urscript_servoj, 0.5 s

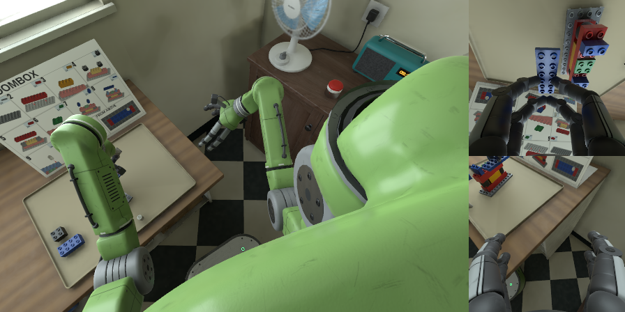R joints 24 -25 56 80 85 -120 64, 500 -194 912, 41 58 -71, 81 -58 0, 126, tips 18 -74 146, 18 74 147, -18 74 147, -18 -74 147. L joints -14 3 27 97 113 136 71, 555 148 924, 38 18 -91, -42 91 0, 15, tips 19 13 146, 18 -18 146, -18 -5 145, -18 6 145. Torso joints 707. Base. Camera 86 -35 1534, 39 -25 -89, -54 -84 0
servoj([0.4188, -0.4322, 0.9730, 1.3978, 1.4843, -2.0887, 1.1138]) # right
rq_move(0) # right
set_thumb([0.018, -0.074, 0.146]) # right
set_index([0.018, 0.074, 0.147]) # right
set_middle([-0.018, 0.074, 0.147]) # right
set_ring([-0.018, -0.074, 0.147]) # right
servoj([-0.2455, 0.0486, 0.4774, 1.6925, 1.9730, 2.3652, 1.2345]) # left
rq_move(224) # left
set_thumb([0.019, 0.013, 0.146]) # left
set_index([0.018, -0.018, 0.146]) # left
set_middle([-0.018, -0.005, 0.145]) # left
set_ring([-0.018, 0.006, 0.145]) # left
set_torso([0.707])
set_base([0.000, 0.000, 0.0000])

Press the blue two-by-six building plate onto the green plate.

servoj([0.4181, -0.4317, 0.9726, 1.3980, 1.4827, -2.0879, 1.1139]) # right
set_thumb([0.018, -0.074, 0.147]) # right
servoj([-0.1820, -0.0056, 0.5147, 1.7306, 1.9170, 2.4201, 1.1919]) # left
rq_move(254) # left
set_thumb([0.019, -0.001, 0.140]) # left
set_index([0.018, 0.003, 0.137]) # left
set_middle([-0.018, 0.014, 0.135]) # left
set_ring([-0.018, -0.014, 0.135]) # left
